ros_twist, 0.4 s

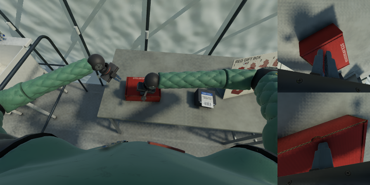R 550 6 97, 18 25 -95, 0 97 26, 0. L 608 168 165, 16 -42 -90, 76 -53 38, 6. Base. Head 3 60. Camera 130 5 832, 50 3 -87, 6 -100 0

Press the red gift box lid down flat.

right_twist: {linear: {x: -0.001, y: -0.001, z: 0.085}, angular: {x: 0.00, y: 0.00, z: 0.00}}
right_gripper: {position: 0.040}
left_twist: {linear: {x: 0.013, y: -0.007, z: 0.007}, angular: {x: 0.23, y: 0.19, z: 0.41}}
left_gripper: {position: 0.008}
cmd_vel: {linear: {x: 0.000, y: 0.000}, angular: {z: -0.002}}
head: {pan: 0.00, tilt: 0.00}
